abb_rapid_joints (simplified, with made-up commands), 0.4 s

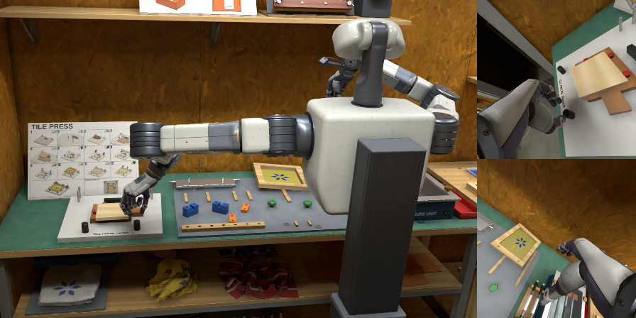R joints 91 33 -67 97 -119 94 -123, 612 -125 405, 0 0 -100, 100 0 0, 96, tips 15 -12 123, 21 106 124, 4 106 125, -13 107 122, -28 104 102. L joints 67 79 -94 93 52 -86 129, 414 606 91, -1 2 -100, 25 -97 -2, 26, tips 15 -27 124, 23 -67 125, 7 -67 125, -10 -40 66, -22 -39 59. Torso joints 822. Base. Camera -1133 538 869, 92 -16 -36, -16 -99 4
T_ROB_R: MoveAbsJ [90.7,33.5,-67.1,97.3,-119.3,94.4,-123.4], v10, fine, tool0;
T_ROB_R: g_MoveTo 96.0;
T_ROB_R: Set_thumb [15.0,-12.0,123.1];
T_ROB_R: Set_index [21.1,105.6,124.2];
T_ROB_R: Set_middle [4.0,106.3,125.3];
T_ROB_R: Set_ring [-12.5,106.7,121.6];
T_ROB_R: Set_little [-28.1,104.4,102.2];
T_ROB_L: MoveAbsJ [67.0,78.9,-94.2,92.8,51.5,-86.3,128.8], v10, fine, tool0;
T_ROB_L: g_MoveTo 25.5;
T_ROB_L: Set_thumb [14.8,-26.6,124.1];
T_ROB_L: Set_index [23.4,-66.8,125.5];
T_ROB_L: Set_middle [6.6,-67.4,125.0];
T_ROB_L: Set_ring [-9.8,-40.1,66.1];
T_ROB_L: Set_little [-21.7,-38.9,59.2];
Set_torso [822.0];
Set_base [0.0,0.0,0.0];

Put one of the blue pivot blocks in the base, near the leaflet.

T_ROB_R: MoveAbsJ [91.0,32.5,-67.4,96.9,-119.5,94.8,-123.0], v30, fine, tool0;
T_ROB_L: MoveAbsJ [66.8,78.8,-94.3,91.7,51.8,-85.3,128.2], v50, fine, tool0;
T_ROB_L: g_MoveTo 25.3;
T_ROB_L: Set_thumb [14.9,-26.0,124.0];
T_ROB_L: Set_middle [6.4,-67.6,125.1];
T_ROB_L: Set_ring [-9.8,-40.2,65.7];
T_ROB_L: Set_little [-21.3,-38.9,58.4];
Set_base [0.1,25.3,-1.1];
